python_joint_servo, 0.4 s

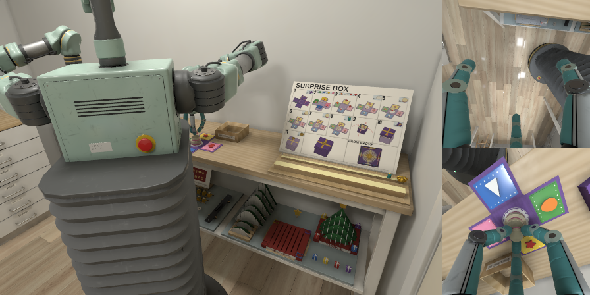R joints 100 36 -112 110 116 -85 103, 465 -163 886, 0 0 -100, 100 -9 0, 19, tips 0 -17 146, 15 9 146, -15 9 146. L joints 103 53 -84 112 -122 128 -74, 439 267 1056, 0 0 -100, 0 -100 0, 142, tips 0 82 147, 71 -41 147, -71 -41 147. Torso joints 345. Base. Camera -653 -199 1342, 89 -6 -44, -9 -99 -4
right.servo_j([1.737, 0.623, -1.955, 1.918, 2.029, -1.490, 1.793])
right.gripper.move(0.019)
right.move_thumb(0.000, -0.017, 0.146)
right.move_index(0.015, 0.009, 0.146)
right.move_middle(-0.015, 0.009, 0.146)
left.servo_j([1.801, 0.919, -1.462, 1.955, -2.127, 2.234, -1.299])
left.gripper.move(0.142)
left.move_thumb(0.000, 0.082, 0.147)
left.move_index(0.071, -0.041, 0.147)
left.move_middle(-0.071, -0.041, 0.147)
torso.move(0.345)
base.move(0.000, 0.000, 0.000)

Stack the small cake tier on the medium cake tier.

right.servo_j([1.731, 0.625, -1.956, 1.919, 2.021, -1.487, 1.793])
right.gripper.move(0.004)
right.move_thumb(0.000, -0.011, 0.144)
right.move_index(0.008, 0.004, 0.143)
right.move_middle(-0.008, 0.004, 0.142)
